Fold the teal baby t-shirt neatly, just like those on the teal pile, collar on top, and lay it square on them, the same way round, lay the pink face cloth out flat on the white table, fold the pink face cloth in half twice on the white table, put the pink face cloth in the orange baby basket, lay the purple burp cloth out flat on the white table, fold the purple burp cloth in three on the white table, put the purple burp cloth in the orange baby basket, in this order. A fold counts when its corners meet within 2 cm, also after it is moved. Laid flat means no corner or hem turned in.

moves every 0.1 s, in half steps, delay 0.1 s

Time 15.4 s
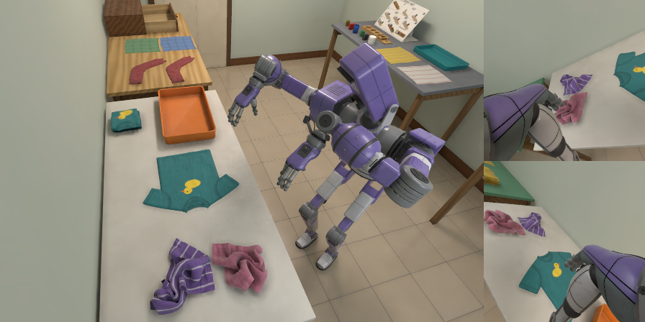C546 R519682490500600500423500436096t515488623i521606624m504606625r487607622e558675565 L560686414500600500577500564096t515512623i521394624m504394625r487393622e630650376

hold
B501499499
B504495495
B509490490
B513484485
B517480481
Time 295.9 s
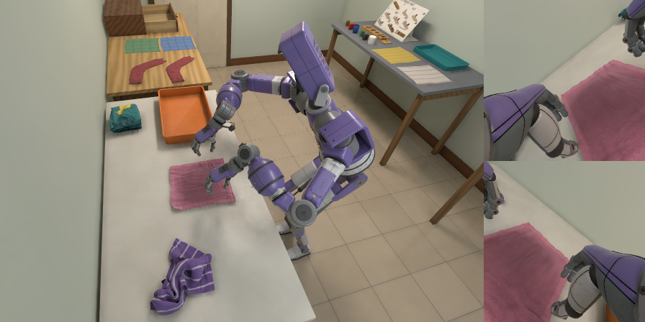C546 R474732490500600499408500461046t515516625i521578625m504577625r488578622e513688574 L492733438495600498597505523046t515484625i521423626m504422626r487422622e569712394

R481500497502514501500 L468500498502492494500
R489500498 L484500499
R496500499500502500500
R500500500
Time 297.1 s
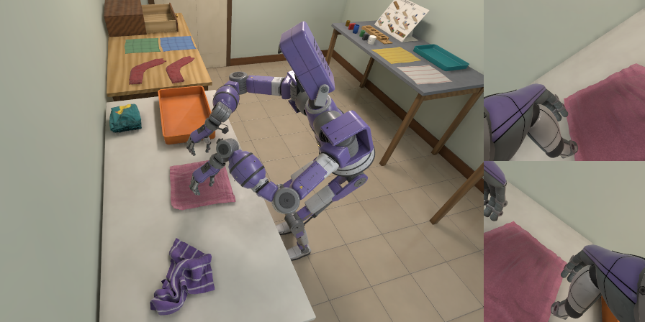C546 R469732489500600500404500471046t515516625i521578625m504577625r488578622e512688570 L477734439503600501590496542046t515484625i521423626m504422626r487422622e556709404

L448520499502472497500
L451522499502474497500
L456524495501478498500
L461526494501482498500
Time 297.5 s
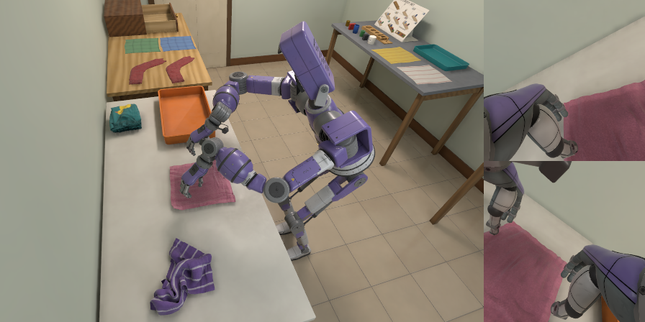C546 R469732489500600500404500471046t515516625i521578625m504577625r488578622e512688570 L466738439506600504580492559046t515484625i521423626m504422626r487422622e548707415

L467530493501488498500
L468532494502492501500
L473536490
L479542484
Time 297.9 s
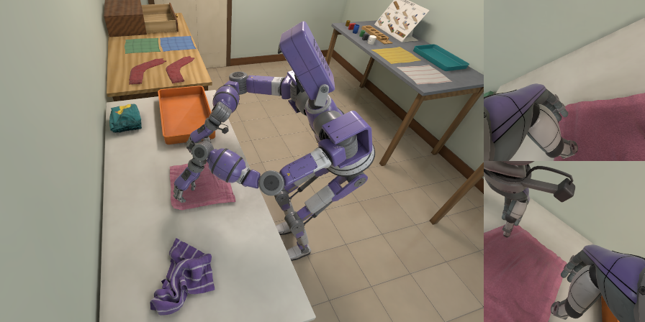C546 R469732489500600500404500471046t515516625i521578625m504577625r488578622e512688570 L459744437507600506575491566046t515484625i521423626m504422626r487422622e544706422

L482540476
L482532472
L481522466
L481512466
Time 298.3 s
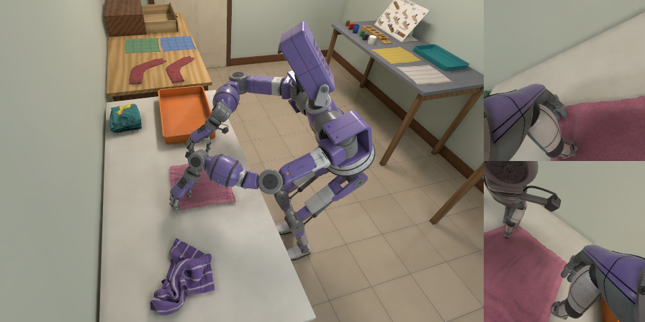C546 R469732489500600500404500471046t515516625i521578625m504577625r488578622e512688570 L455752432506600506575491566046t515484625i521423626m504422626r487422622e543707424

L485506471
L490506482
hold
L499504497
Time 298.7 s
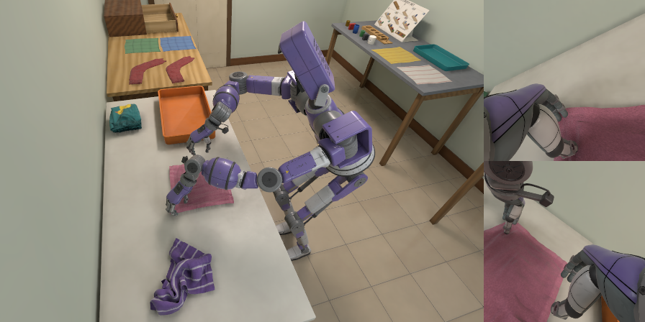C546 R470732489500600500404500471046t515516625i521578625m504577625r488578622e512688570 L452753427506600506575492565045t515484625i521424625m504424625r487422622e542705425

Li500498500m500499500
Li500497500
L501502498
L501490498499498497500m500498500
L500478500
L500464500e494480491
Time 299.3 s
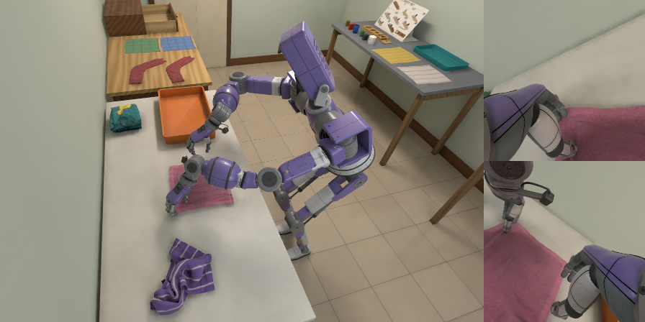C546 R469732489500600500404500471046t515516625i521578625m504577625r488578622e512688570 L452752427507600506575491566046t515484625i521422625m504423625r487422622e542705425

L502460501i500501500
L506460502500502500500m500501500
L509470504500504500500
L518476505500510500500
